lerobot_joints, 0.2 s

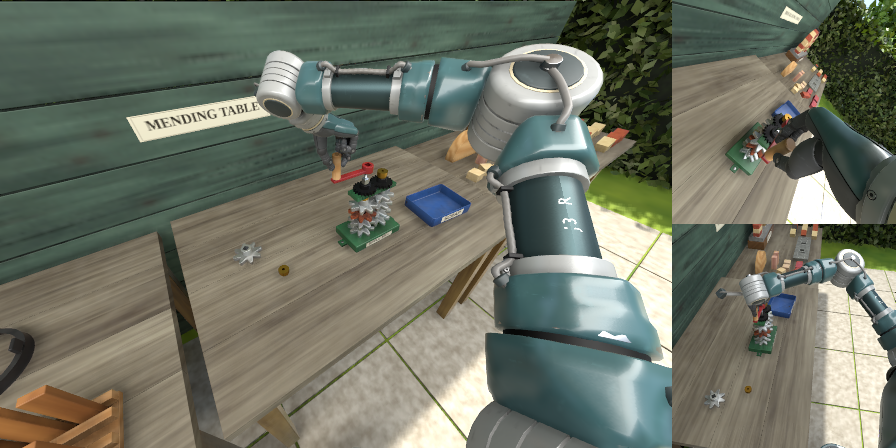R joints 120 35 -112 88 74 -105 109, 608 -233 296, 2 -12 -99, 40 -91 12, 13, tips 16 34 124, 24 61 126, 5 61 125, -10 43 56, -22 42 51. Torso joints 628. Base. Head -23 42. Camera 131 -35 575, 68 -28 -68, -39 -92 0
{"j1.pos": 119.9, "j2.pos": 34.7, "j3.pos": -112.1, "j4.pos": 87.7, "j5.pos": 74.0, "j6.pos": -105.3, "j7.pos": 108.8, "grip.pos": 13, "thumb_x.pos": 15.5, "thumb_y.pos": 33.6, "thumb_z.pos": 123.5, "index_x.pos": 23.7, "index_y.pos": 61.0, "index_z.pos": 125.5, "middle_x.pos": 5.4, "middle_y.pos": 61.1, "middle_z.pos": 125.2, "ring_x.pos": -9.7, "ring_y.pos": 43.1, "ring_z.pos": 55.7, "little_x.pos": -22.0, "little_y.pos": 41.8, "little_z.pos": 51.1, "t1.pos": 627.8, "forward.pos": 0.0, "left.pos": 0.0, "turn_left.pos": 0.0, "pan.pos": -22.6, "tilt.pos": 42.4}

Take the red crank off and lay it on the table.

{"j1.pos": 120.9, "j2.pos": 34.3, "j3.pos": -112.1, "j4.pos": 87.1, "j5.pos": 74.5, "j6.pos": -105.8, "j7.pos": 108.0, "grip.pos": 0, "thumb_x.pos": 17.3, "thumb_y.pos": 50.9, "thumb_z.pos": 117.7, "index_x.pos": 22.1, "index_y.pos": 50.6, "index_z.pos": 122.2, "middle_x.pos": 5.2, "middle_y.pos": 51.3, "middle_z.pos": 120.4, "ring_x.pos": -9.8, "ring_y.pos": 43.3, "ring_z.pos": 55.6, "little_x.pos": -21.5, "little_y.pos": 41.1, "little_z.pos": 51.4, "t1.pos": 628.1, "forward.pos": -0.1, "left.pos": 0.1, "turn_left.pos": 0.0, "pan.pos": -22.7, "tilt.pos": 42.4}
